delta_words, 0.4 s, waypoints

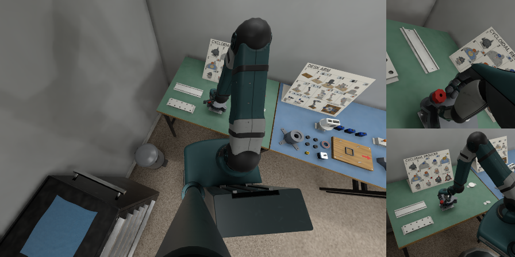R 135 797 532, 0 100 1, -3 -1 100, 29, tips 16 24 124, 21 70 125, 4 67 125. Base. Camera 927, 0 93 36, 100 0 0

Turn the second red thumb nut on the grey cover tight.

R left 36 down 1 away 8 tipnear 1 ccw 4 open 1t500500500i500499500m500502500 B500500500
